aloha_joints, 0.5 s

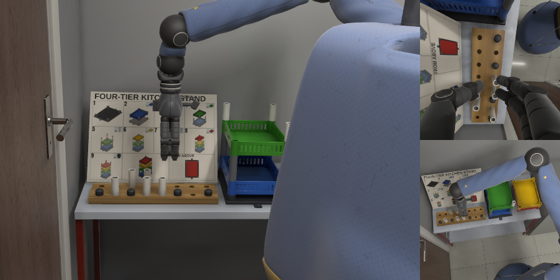R joints 114 8 -117 93 -64 25 18, 758 92 149, -6 2 -100, -91 40 6, 23, tips 0 -24 177, 15 22 178, -15 22 178. Torso joints 557. Camera -477 666 641, 82 -47 -31, -48 -87 5
[1.990, 0.144, -2.049, 1.628, -1.123, 0.444, 0.315, 0.15, 0.000, -0.024, 0.177, 0.015, 0.022, 0.178, -0.015, 0.022, 0.178, 0.557]

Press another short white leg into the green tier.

[1.937, 0.108, -2.052, 1.623, -1.092, 0.391, 0.354, 0.15, 0.000, -0.024, 0.177, 0.015, 0.022, 0.178, -0.015, 0.022, 0.178, 0.558]
